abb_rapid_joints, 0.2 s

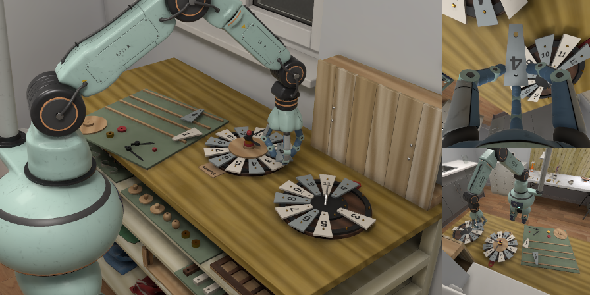R joints 16 46 86 -1 45 49, 546 -168 126, -1 -3 -100, 43 -90 2, 39, tips 0 -28 146, 24 13 146, -23 13 146. Torso joints 318. Base. Camera -421 -1166 974, 52 69 -51, 80 -60 0
MoveAbsJ [16.1,45.8,85.6,-0.8,44.7,49.2], vmax, fine, tool0;
g_MoveTo 39.0;
Set_thumb [0.0,-28.1,145.8];
Set_index [24.4,13.2,145.8];
Set_middle [-23.0,13.4,145.9];
Set_torso [317.7];
Set_base [0.0,0.0,0.0];

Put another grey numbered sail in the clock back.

MoveAbsJ [20.9,48.6,80.5,-1.0,47.0,40.7], vmax, fine, tool0;
g_MoveTo 24.1;
Set_thumb [0.0,-18.8,143.0];
Set_index [12.7,5.2,140.5];
Set_middle [-14.0,7.4,142.5];
Set_base [0.0,0.2,0.0];
